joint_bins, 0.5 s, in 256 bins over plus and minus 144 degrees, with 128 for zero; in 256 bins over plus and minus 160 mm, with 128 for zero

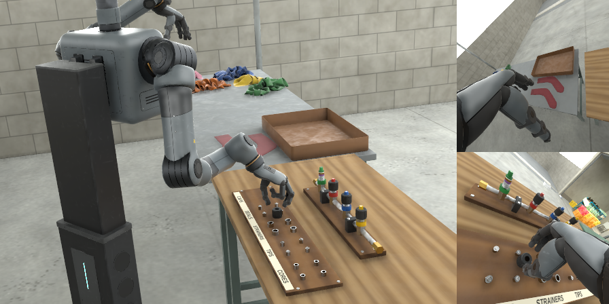R joints -22 17 -22 107 -30 -80 92, 370 -322 55, -1 -1 -100, 41 -91 1, 39, tips 16 19 123, 26 75 125, 6 75 124, -13 40 67. L joints 48 66 -19 123 63 -98 51, 560 230 530, 0 0 -100, -100 0 0, 96, tips 17 13 122, 29 -106 123, 6 -107 125, -18 -107 121. Torso joints 875. Base. Camera -1036 -1279 841, 73 59 -34, 61 -79 -7

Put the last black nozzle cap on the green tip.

128 128 128 128 128 129 128 106 128 128 128 128 128 128 128 128 128 128 128 128 128 128 128 128 128 128 128 255 128 128 128 128 128 128 128 128 128 128 128 128 128 128 128 128
